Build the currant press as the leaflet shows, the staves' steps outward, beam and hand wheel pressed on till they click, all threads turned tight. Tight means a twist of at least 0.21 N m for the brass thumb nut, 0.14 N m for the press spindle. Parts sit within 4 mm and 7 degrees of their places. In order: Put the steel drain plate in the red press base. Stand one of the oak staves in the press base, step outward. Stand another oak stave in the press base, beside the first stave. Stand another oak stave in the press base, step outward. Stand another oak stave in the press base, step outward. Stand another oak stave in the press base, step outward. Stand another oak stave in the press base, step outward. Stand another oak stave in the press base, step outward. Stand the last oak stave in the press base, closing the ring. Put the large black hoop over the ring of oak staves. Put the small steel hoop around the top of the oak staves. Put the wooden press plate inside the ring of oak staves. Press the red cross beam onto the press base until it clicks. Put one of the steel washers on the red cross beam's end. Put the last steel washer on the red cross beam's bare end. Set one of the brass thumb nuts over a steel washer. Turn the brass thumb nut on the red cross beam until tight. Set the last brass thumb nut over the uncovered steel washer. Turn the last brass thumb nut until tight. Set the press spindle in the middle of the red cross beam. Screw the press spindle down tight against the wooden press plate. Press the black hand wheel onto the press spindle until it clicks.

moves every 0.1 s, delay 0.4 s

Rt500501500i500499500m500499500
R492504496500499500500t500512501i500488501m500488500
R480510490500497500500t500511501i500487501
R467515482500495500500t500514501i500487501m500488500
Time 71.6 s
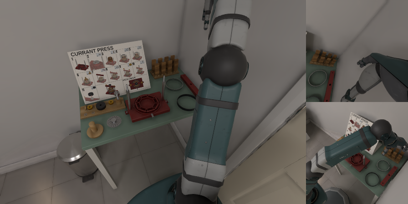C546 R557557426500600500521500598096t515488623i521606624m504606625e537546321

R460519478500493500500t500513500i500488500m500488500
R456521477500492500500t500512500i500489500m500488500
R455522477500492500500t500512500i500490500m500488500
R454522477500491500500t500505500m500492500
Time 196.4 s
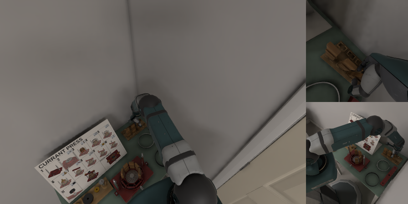C546 R470737413534590474441542569014t517526606i517567608m506544575e495614353

Ri500495500
Ri500495500
Ri501495500
Rt500501500i500499499
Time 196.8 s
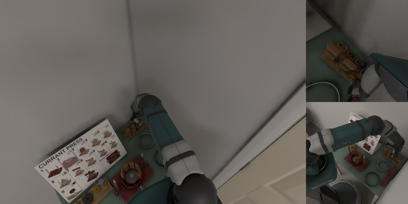C546 R470737413534590474441542569013t517525606i518561608m506544575e495614352

Rt500503499i500498498m500500498
R500500500t500504499m500500497
R499500501
R499500502i501497499m500500497
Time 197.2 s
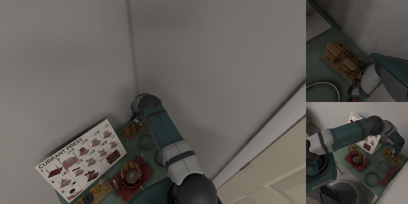C546 R470737413534590474441542569011t517524606i518557608m506544575e495614352

R499500501m500500497
Ri501496499m500500497
Rm500500497
hold
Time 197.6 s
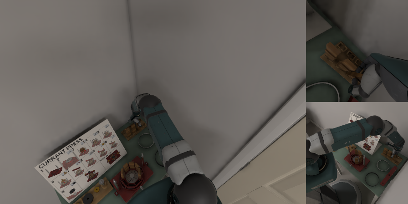C546 R470737413534590474441542569009t517526606i518557608m507544572e495614352

hold
R501495500m500500498
R501489500
R500481500
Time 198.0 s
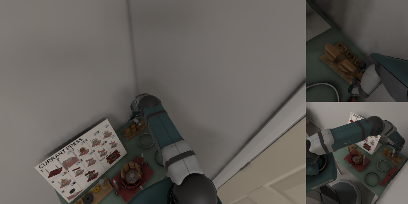C546 R470737414534590474441542569009t518526606i519557608m507544568e495614352

R500474499
R500463496
R501454491499501500500
R501457476498502500500
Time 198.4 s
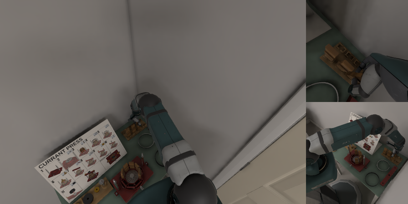C546 R470734414534590474441542569009t518526606i519556608m507545567e495612352

R502468460497503500500
R503480450496503500500
R503488447496503500500
R502492445496503500500
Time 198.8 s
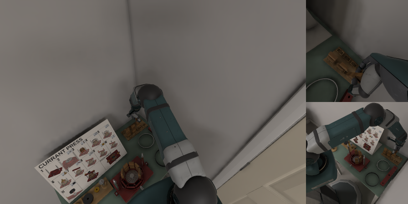C546 R470718411534590474441542569009t518526606i519556608m507545567e495598350

R502493445496503499500
R502493444496502499500
R503493445496501499500
R502493445496501499500
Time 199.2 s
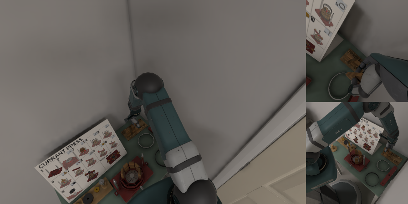C546 R471711390532589468444545570009t518526606i519556608m507545567e495580343

R502493445496501499500
R501493444497500499500
R501493445497499499500
R501493444496498498500
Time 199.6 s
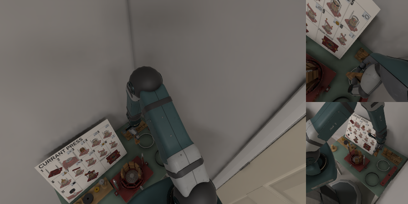C546 R472707367532587464446548569009t518526606i519556608m507545567e493569336

R501494444496497498500
R500501445497495498500
R500511449498494498500
R500530463498496499500
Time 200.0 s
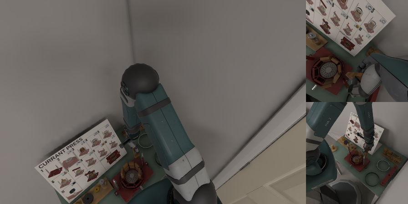C546 R473704343533585460446552566009t518526606i519556608m507545567e490561327

R499544479499498499500
R499546491
R500538497
R501526499
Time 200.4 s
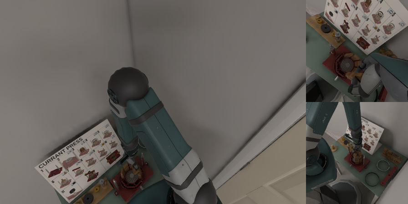C546 R473707322538583460443556560009t518526606i519556608m507545567e483559319

R500514500
R499506501
R500502500
hold
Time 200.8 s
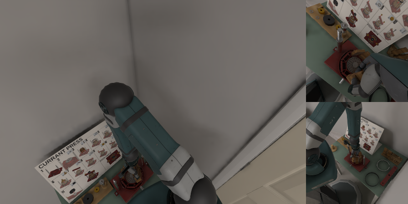C546 R473724317539582459443557559009t518526607i519555608m507545566e472575324

hold
hold
hold
hold
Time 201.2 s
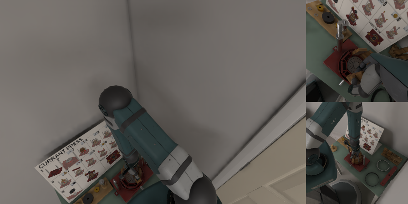C546 R473727318539583459443556559009t518526607i519555608m507545566e471579326

R496504497502488502500
R492508494504479503500
R493507494503484502500i500499499
R497504497502494501500
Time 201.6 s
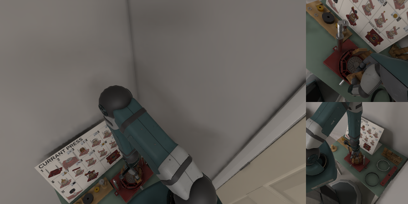C546 R473727318539583459443556560009t518526607i519555608m507545566e471579326

R498503500501498501500
R496504500
R495503500
R497502500
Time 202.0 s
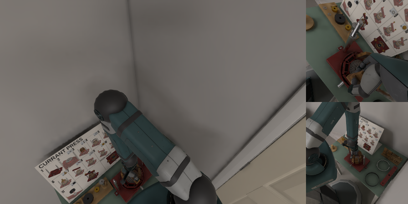C546 R471729316544585471430553549009t518526607i519556608m507545566e468581324

R501503500
R504505499501500501500i500499500
R507506498504501505500
R508505497509501510500
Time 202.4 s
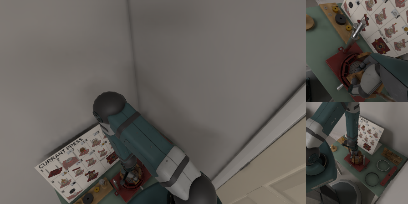C546 R470731316544586472429552548009t518526607i519556607m507545566e466582323

R509503496511500513500
R509501496511500513500
R505499498507501508500
hold
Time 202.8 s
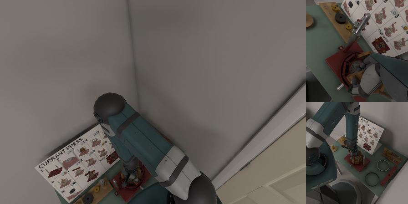C546 R471733316539588475427547551009t518526607i519555608m507545566e466584324

R501500500
hold
R500500500
hold
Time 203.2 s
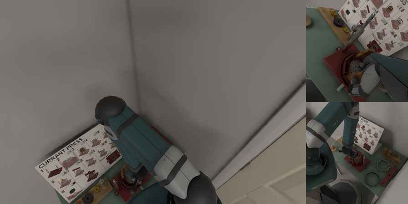C546 R473733315526596486422529556009t518526607i519555608m507545566e465590326

hold
hold
hold
hold
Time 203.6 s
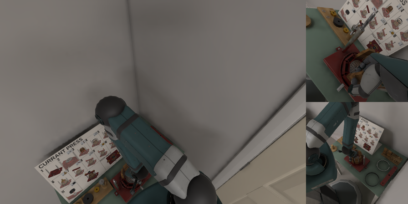C546 R473733315526596486422529556009t518526607i519556608m507545566e465590326

hold
hold
hold
hold
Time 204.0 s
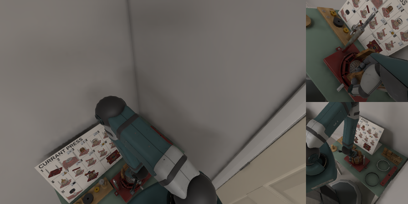C546 R473733315526596486422529556009t518526607i519555608m507545566e465590326

hold
hold
hold
hold
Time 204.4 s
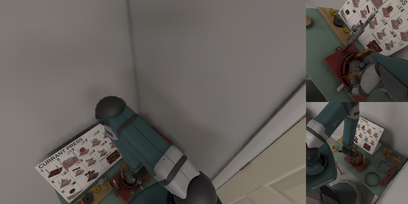C546 R473733315526596486422529556009t518526607i519555608m507545566e465590326

Rt500501500i500499500
Rt500498500i500502500
Rt500496500i500504500
Rt499493501i499509500m500500501
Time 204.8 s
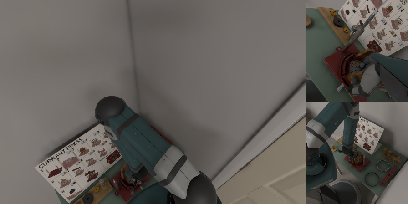C546 R473733315526596486422529556009t518526607i519555608m507545566e465590326

Rt498488501i498516500m500500502
Rt498494500m500500506
Rt499501499
Rm500499505
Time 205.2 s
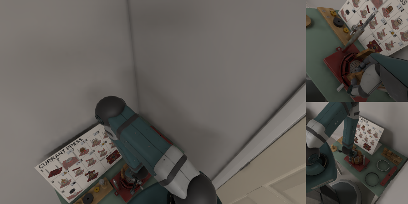C546 R473733315526596486422529556013t518524607i519558608m507544566e465590326

hold
hold
hold
hold
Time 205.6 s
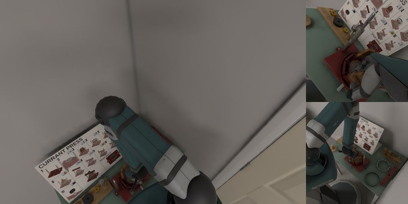C546 R473733315526596486422529556026t516518607i517573608m507544572e465590326

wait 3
R500492500
R500483500
R500471500
R500462503
R498463517500503499500
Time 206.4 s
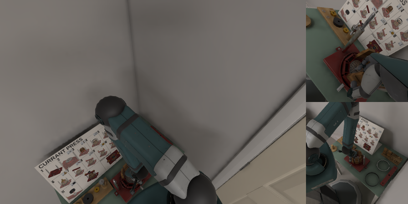C546 R473733315526596486422529556023t516520607i517573608m507543574e465590326

R496472533500506498500t501504500i500497500
R494484546499508498500t500501499i500497499
R493494552499508498500t501503500i500498500
R493500555499507497500t500501499i500498499
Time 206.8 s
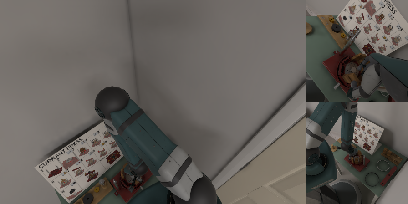C546 R473720316526596486422529556023t516520607i517573608m507543574e469577323

R493501555499506497500t500502500i500500501
R494502555499505498500i500498500
R494502554499504498500i500501500
R494502554499503498500
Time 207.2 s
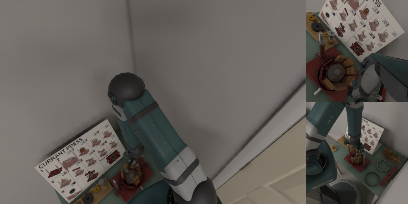C546 R470714335527595482430532564020t517522606i517570607m507543574e480567325

R494502554499502498500i500501500
R494502554499502498500
R493502554
R493502554499501499500
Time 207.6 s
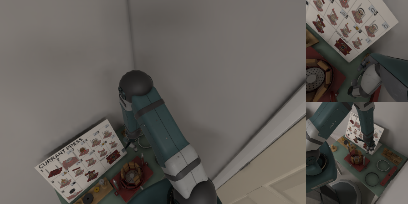C546 R467715357529593478436536568018t517524606i517570607m507543574e486570332

R494502553499501499500
R494503552499501499500
R494504550499501499500
R495508537
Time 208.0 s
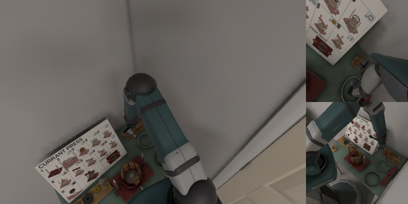C546 R464716380531592475439539569018t517524606i517570608m507543574e489577339

R497512523500500500500
R499512511
R500510504
hold
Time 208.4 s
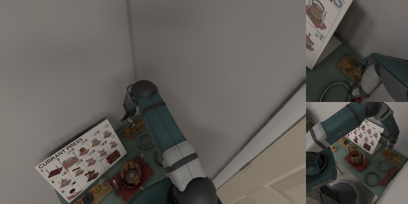C546 R462718401533590472441542569018t517524606i517570608m507543574e490589345

hold
hold
hold
hold
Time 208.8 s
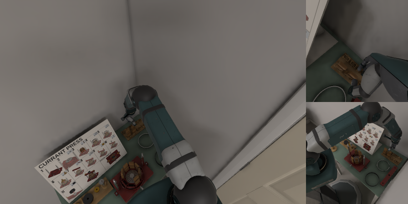C546 R461722405533590472441543568018t517524606i517570608m507543574e490597348

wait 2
R500511499500499500500
R500522499
R500528499
R500528500
R500524500
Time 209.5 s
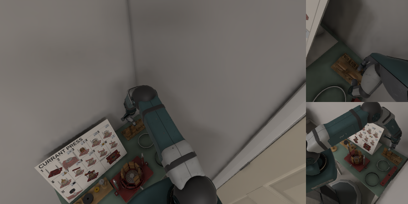C546 R461722405533591473441542569018t517524606i517570608m507543574e490597348

R500518500
R500509500
R500503500
hold
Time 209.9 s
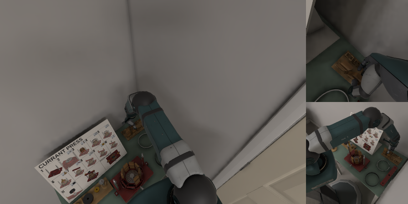C546 R461734404533590473440543568018t517524606i517570608m507543574e489606349

Rt501505500i501495500
hold
hold
Rt500498500i500495500
Ri500495500
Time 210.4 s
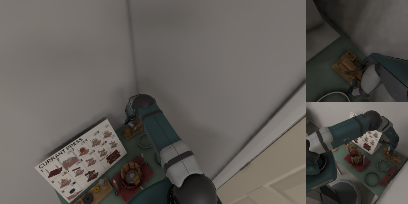C546 R461737405533590473440542568018t517524606i517570608m507543574e489611350

Ri500495500
Ri501495500
Rt500499500i501495500
Ri501495500
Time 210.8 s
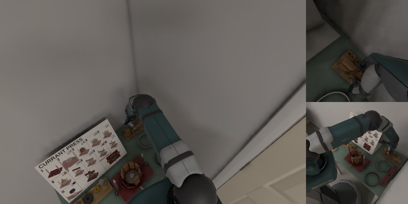C546 R461737405533590473440542568012t517527607i518565608m507543574e489610350

Ri500495500
Ri500495500
Rt500503499i500499499
Rt500504499i500499498m500500497
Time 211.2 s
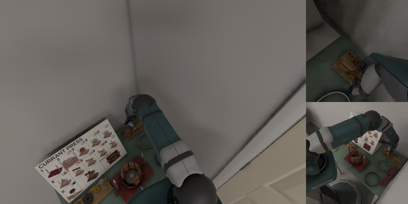C546 R461737405533590473440542568011t517525606i519559608m507543574e489610350

R500500501
R499500501t500503499i500497498m500500497
R499500501m500500497
Ri501496499m500500497
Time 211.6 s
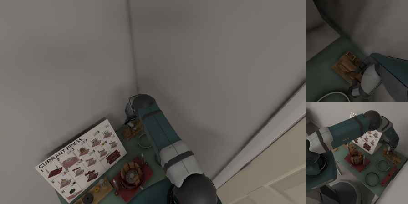C546 R461737405533590473440542568011t517524607i519555609m507543574e489610350

hold
R500500500m500500497
hold
hold
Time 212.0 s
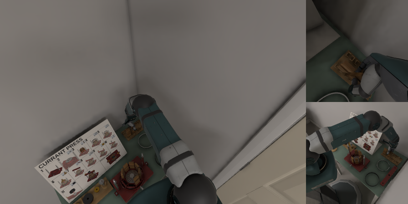C546 R461737405533590473440542568008t517527606i519556607m507544571e489611350

R500495500
R500489500
R500483500
R501478498500501500500
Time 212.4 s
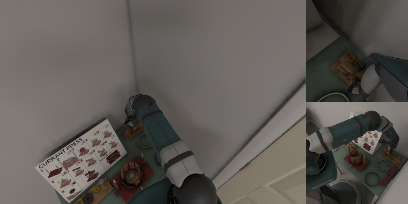C546 R461737405533590473440542568008t517527607i519556608m507545567e489611350

R502472488499504500500
R502468476497508501500
R503470463496512501500
R504477455495514501500
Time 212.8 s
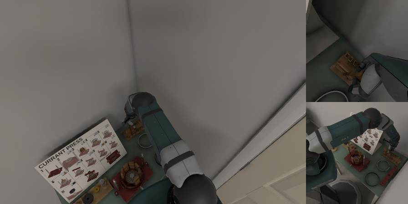C546 R461732405533590473440542568008t518527607i519556608m507545567e489607349

R504482451495515501500
R504483450495516501500
R505483449495516501500
R504484449495515501500
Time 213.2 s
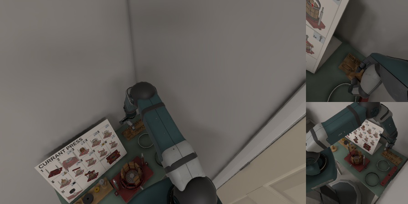C546 R462720393527590466449544574008t518527607i519556608m507545567e489591346

R504484449495515500500
R504484449495514500500
R504484449496513500500
R504484449496513500500
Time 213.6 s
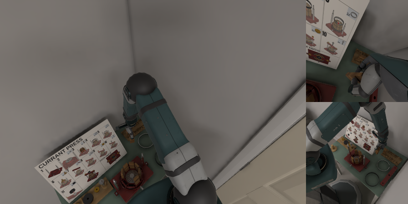C546 R463713372516588455465548581008t518527607i519556608m507545567e489577339

R504484449496512499500
R503484449496511499500
R503486448496510499500
R503491448496509498500
